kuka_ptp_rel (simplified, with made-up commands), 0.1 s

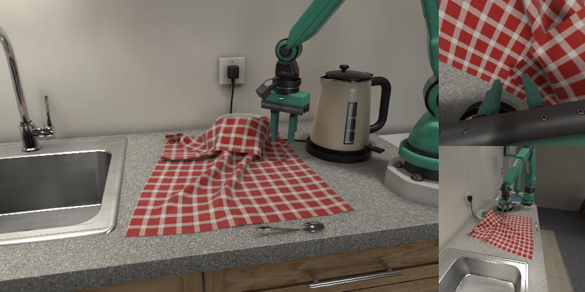R joints -9 13 129 37 100, 334 50 72, 0 0 -100, 100 -3 0, 36. Camera -6 842 400, 52 -76 -38, -83 -56 -1

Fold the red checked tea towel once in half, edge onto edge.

PTP_REL {A1 0.36, A2 1.38, A3 0.27, A4 -1.65, A5 2.46}
